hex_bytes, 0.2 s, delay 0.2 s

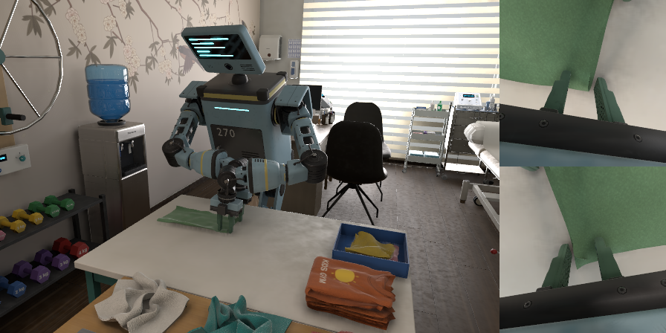R -48 606 1328, -6 100 -4, -93 -4 37, 33. L -82 606 1229, -5 100 6, 93 6 -35, 33. Base. Camera 1420, 0 28 96, 100 -2 0

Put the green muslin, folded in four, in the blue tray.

7FB800807800800800B3B8038008077F67F77FDB23800800800
